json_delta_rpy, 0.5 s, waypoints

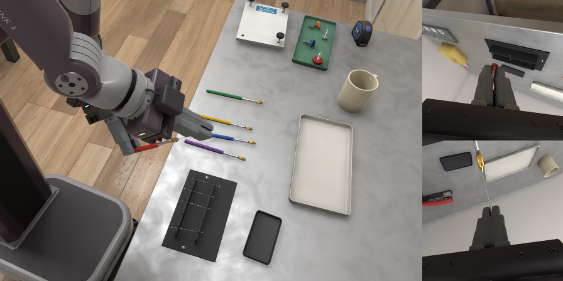R 508 16 282, 67 35 -65, -25 94 25, 2. L 360 22 139, 63 -42 -65, 30 91 -30, 8. Camera 622 -331 762, -16 57 -81, 93 37 8

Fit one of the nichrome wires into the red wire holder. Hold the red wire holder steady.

{"right": {"position": {"x": -3.4, "y": -0.1, "z": -3.1}, "grip": 0.00}, "left": {"grip": 0.00}}
